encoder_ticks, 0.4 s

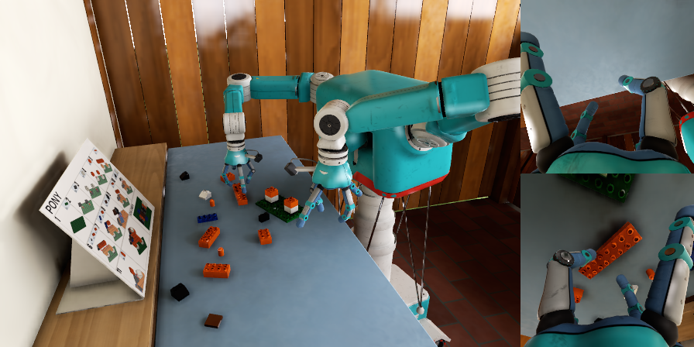R joints 86 54 -80 108 89 -80 81, 448 -179 59, 1 -1 -100, 99 -15 1, 45, tips 0 -29 123, 96 0 109, 0 29 123, -96 0 109. L joints 133 86 -122 119 -65 75 -28, 400 338 202, 0 0 -100, 29 -96 0, 46, tips 0 30 123, 96 0 109, 0 -29 123, -96 0 109. Torso joints 303. Base. Camera 796 959 651, -32 -84 -43, -92 38 -5
3022,2662,1140,3280,3057,1133,2966,45,0,-29,123,96,0,109,0,29,123,-96,0,109,3559,3031,664,3399,1303,2901,1732,46,0,30,123,96,0,109,0,-29,123,-96,0,109,303,0,0,2048

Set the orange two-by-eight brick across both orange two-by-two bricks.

2988,2648,1123,3269,3019,1159,2977,45,0,-29,123,96,0,109,0,29,123,-96,0,108,3559,3031,664,3399,1303,2900,1733,46,0,30,124,95,0,109,0,-29,123,-96,0,109,303,0,0,2048
